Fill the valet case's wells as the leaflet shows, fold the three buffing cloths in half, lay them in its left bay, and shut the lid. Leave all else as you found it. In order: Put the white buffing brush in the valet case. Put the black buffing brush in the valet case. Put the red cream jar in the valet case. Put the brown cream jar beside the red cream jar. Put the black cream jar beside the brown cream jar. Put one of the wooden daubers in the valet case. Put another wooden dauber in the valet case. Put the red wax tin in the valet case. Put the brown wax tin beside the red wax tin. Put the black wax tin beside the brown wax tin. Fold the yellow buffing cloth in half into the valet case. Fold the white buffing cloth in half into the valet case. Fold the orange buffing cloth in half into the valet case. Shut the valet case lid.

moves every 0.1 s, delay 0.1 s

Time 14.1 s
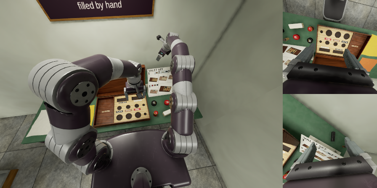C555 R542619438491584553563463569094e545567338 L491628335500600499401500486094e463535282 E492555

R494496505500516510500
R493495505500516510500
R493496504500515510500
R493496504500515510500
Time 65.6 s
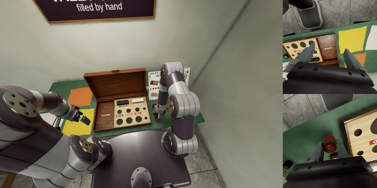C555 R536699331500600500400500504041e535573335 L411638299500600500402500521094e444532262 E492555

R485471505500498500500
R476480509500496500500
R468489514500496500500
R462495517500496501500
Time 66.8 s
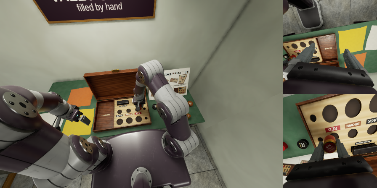C555 R495688349500600500401500487041e510565325 L411638299500600500402500521094e444532262 E492555

R492514504
R498514501
R501508499
R501502499
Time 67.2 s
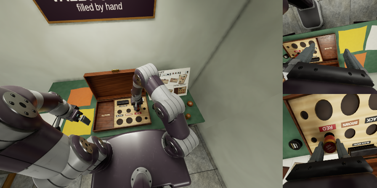C555 R491694351500600500401500486041e506571327 L411638299500600500402500521094e444532262 E492555

hold
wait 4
R502499499
hold
hold
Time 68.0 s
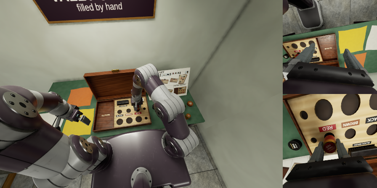C555 R491694351500600500401500486041e506572328 L411638299500600500402500521094e444532262 E492555

hold
R501500499
R501502498
R502503498
R502504499
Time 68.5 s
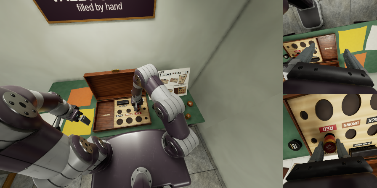C555 R491695351500600500401500486041e506572328 L411638299500600500402500521094e444532262 E492555

R501505499
R501505499
R501504499
R501504499
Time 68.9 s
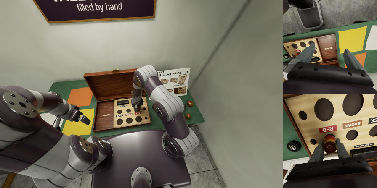C555 R492697350500600500401500486041e506574329 L411638299500600500402500521094e444532262 E492555

R501504499
R501504499
R500504499
R500504499
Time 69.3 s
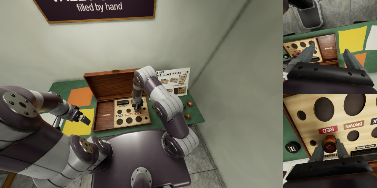C555 R492700350500600500401500486041e505576329 L411638299500600500402500521094e444532262 E492555

R501504500
R501504499
R501504499
R501504499
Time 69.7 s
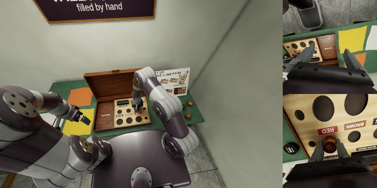C555 R492702350500600500401500486041e505578330 L411638299500600500402500521094e444532262 E492555

R501499499
hold
hold
hold
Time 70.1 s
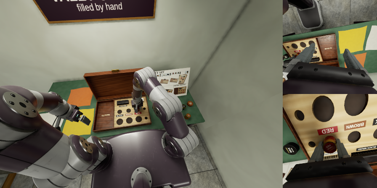C555 R492702350499600500401500486041e505578330 L411638299500600500402500521094e444532262 E492555

hold
hold
R501499499500500500515
hold
hold
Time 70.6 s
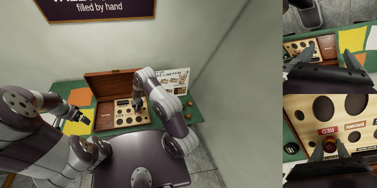C555 R492702350500600500401500486056e505578330 L411638299500600500402500521094e444532262 E492555

hold
R501498499
R501492499
R501485499
R501477499
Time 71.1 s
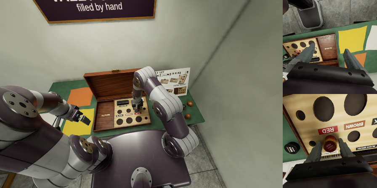C555 R492700350500600500401500486056e505577330 L411638299500600500402500521094e444532262 E492555

R502471499
R507469498
R515471497500501499500
R528480496500502499500
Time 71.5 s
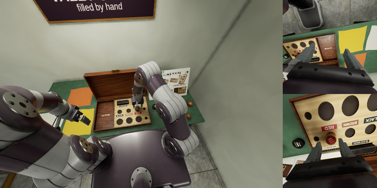C555 R493688350499600501401500486056e508568326 L411638299500600500402500521094e444532262 E492555

R538490495500503500500
R544496494499503500500
R546499493500503499500
R548500492500503499500
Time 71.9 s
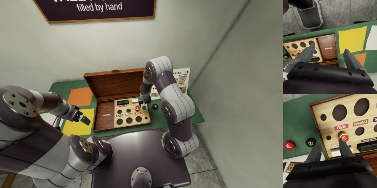C555 R509684348500600500401500490056e517561325 L411638299500600500402500521094e444532262 E492555

R548500492500503499503
R548499493500503499500
R547500493500503499500
R547500493500503500500
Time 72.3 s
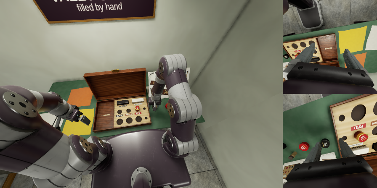C555 R528684345500600500400500494059e530559327 L411638299500600500402500521094e444532262 E492555

R548500493500503499500
R548499493500504499500
R548499493500504499500
R548499493500503499500
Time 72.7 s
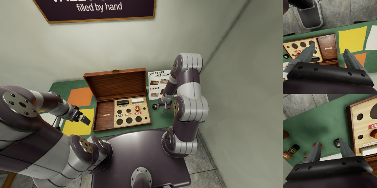C555 R547684342500600500400500499059e545558327 L411638299500600500402500521094e444532262 E492555

R548499493500503499500
R548499493500503499500
R548499493500503499500
R548499493500503499500
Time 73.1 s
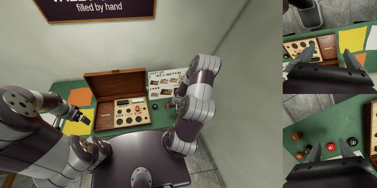C555 R567684340500600500400500503059e560558325 L411638299500600500402500521094e444532262 E492555

R548499493500503499503
R548499493500503499500
R548499493499503499500
R547500492499503499500
